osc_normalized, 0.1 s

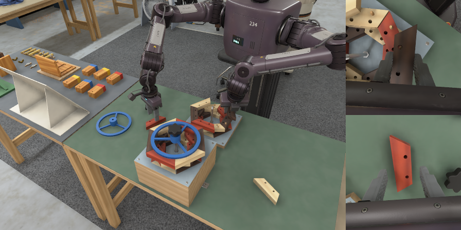R 593 -151 54, 0 0 -100, -13 -99 0, 52. L 356 113 93, -28 -29 -92, -71 70 0, 32. Base. Camera 1103 593 822, -49 -58 -65, -73 68 -5

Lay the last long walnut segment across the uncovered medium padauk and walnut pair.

[-0.001, 0.002, -0.061, 0.000, 0.000, 0.000, 0.06, -0.003, 0.003, -0.014, 0.000, 0.000, 0.000, 1.00, 0.000, 0.000, 0.000]
